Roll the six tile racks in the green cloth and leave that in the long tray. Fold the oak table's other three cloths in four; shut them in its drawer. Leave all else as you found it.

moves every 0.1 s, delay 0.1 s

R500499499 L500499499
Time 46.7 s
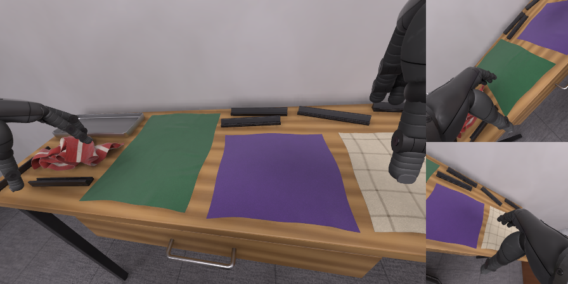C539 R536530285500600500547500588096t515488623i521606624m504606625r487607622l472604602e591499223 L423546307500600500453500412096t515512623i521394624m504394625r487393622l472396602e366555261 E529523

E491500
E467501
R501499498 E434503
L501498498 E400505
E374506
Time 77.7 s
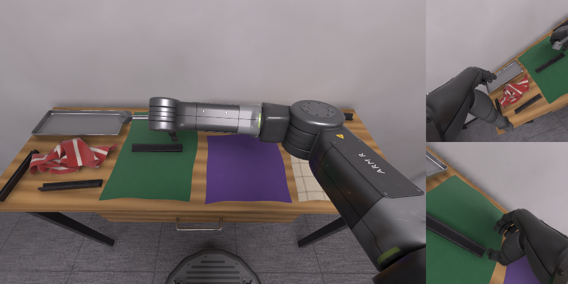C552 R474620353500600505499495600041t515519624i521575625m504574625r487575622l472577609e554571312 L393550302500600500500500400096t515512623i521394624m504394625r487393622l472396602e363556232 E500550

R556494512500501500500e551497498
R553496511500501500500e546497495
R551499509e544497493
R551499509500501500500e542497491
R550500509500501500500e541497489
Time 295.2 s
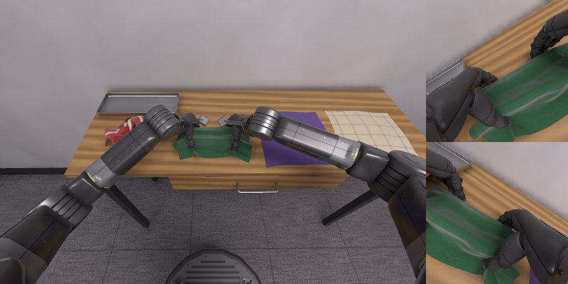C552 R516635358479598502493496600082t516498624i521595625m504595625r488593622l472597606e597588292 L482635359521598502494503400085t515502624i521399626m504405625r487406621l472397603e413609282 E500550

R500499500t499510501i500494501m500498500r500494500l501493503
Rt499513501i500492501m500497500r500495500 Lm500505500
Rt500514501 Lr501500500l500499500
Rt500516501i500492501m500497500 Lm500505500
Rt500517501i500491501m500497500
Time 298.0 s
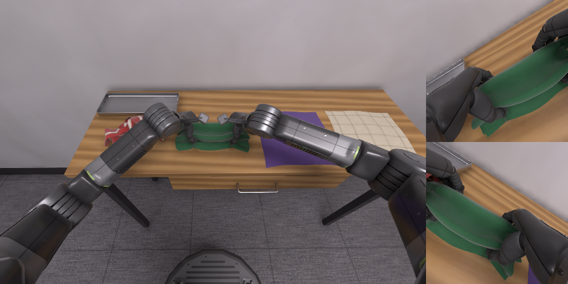C553 R516633359479598502493497600047t517519624i522582625m504580625r488578622l473576609e597587292 L482633359521598502494503400047t516480624i521418625m504418626r487418622l472396602e413608283 E500550

R500481502504501500500 L500482502504499500500
R500480503505501500500e503492502 L500480503505499500500r500502500
R499481503506501501500t500510498i499492499m500494500r500498500l500495500 L500481504506499499500t501491498i500506499m500507499r500502500
R500482505506501501500i499493499r500498500 L500482505506499499500m500506500r500502500
R500483506506501501500t500507499m500495500r500498500l500495500 L500484506506498499500t500494499i500505499m500506500r500502500
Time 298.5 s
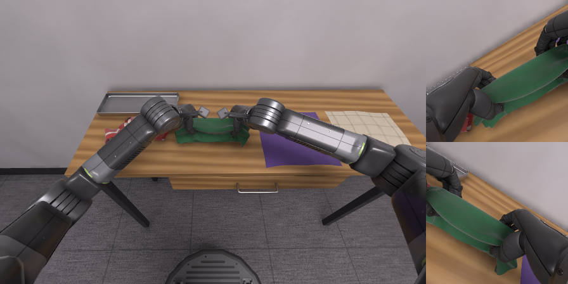C552 R516625360479597508494491599025t516532622i521570624m504574624r488576622l473575609e598585293 L482625361521597508496509401025t516466621i521423625m504429624r488421622l472396602e413607284 E500550

R500484508507501500500t500506499i500494500m500496500r500498500l500496500 L500485508507498500500t500495499i500503500m500505500r500502500
R500486509507501500500t500507498i500493499m500496499r500498500l500496500 L500486510507498500500t500495499i500503500m500505499r500502500
R500488509507502500500t501507498m500496500r500498500l500496500 L500488509507499500500t500494499i500504500m500505499r500502500
R500490508506502501500t501509498i500492498m500497500r500498500l500497500 L499490508506499499500m500505499r500503500
Rm500498500r500498500l500498500 L499493505t500493498i500504499m500506499
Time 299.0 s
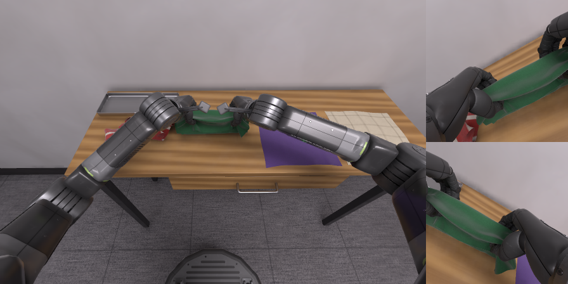C552 R516618365478596520497479598017t515534622i521566625m504567624r488572622l472567609e597584294 L482619366521596520499521402017t516463622i521429625m504433625r488424622l472396602e414606285 E500550

R499496501i500492498m500498499r500498500l500498500 L499496502502499500500t500492498i500504499r500502499
Rt501510496i500491498m500497499r500498500l500498500 Li500504499m500506498r500503499
Rt501511496r500498500l500498500
R500499499m500497500r500498500 Lt501491497m501506498r500501500
Rr500498500 Li500504499r500501500
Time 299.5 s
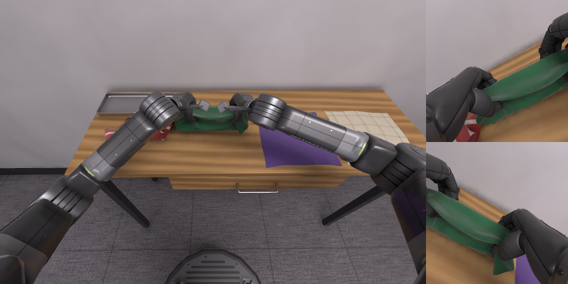C552 R516617366478595522498477597016t515534623i521565625m504565624r488569622l472563609e597585294 L482618367521595523500523403016t516463622i521430625m504434626r488428621l472396602e414606285 E500550

R500499499i499491498
Rr500498500 L500498499501500500500
Rt502513496m500497499l500499500
Rr500498500 Lr500501500
Ri500491498
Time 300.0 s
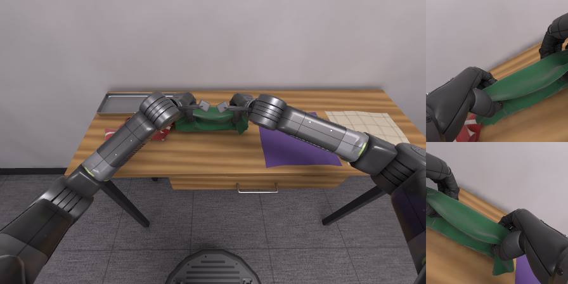C552 R516617367478595522498477597016t515533623i521564625m504565624r488567622l472563609e597585294 L482617367521595523499524403016t516463622i521430625m504434626r488428621l472396602e414606285 E500550

Rr500498499
hold
hold
R500494502l500499500 L500494502
R500490505501500499500i499491498 L500490505502500500500
R500484511502500499500 L500484510
